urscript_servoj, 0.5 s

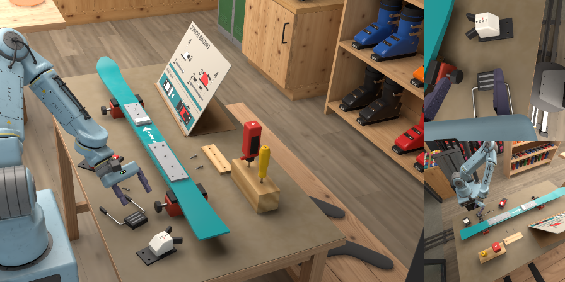R joints 96 -57 120 145 -9 15 -74, 354 47 94, 27 -71 -65, -94 -35 -1, 72. Torso joints 568. Base. Camera 38 -1106 1069, 37 75 -55, 91 -41 5
servoj([1.6715, -1.0012, 2.0995, 2.5255, -0.1527, 0.2580, -1.2930])
rq_move(0)
set_torso([0.568])
set_base([0.000, 0.000, 0.0000])

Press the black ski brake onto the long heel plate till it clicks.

servoj([1.7008, -1.0491, 2.1563, 2.5181, -0.1162, 0.2152, -1.2573])
